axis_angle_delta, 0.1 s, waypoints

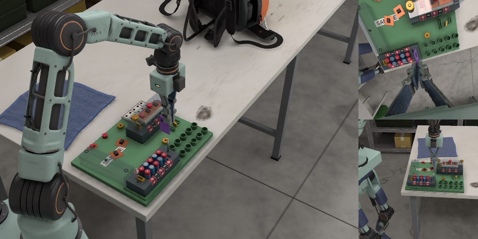R 489 197 1068, 1 0 -100, 93 37 1, 2. Base. Camera -101 -791 2066, 40 64 -66, 84 -54 0

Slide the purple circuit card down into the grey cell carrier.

position: -1.0 -1.9 -0.9; rotation: -0.24 0.24 -0.94 1.0; gripper: 0.0
base: 0.0 0.0 0.0
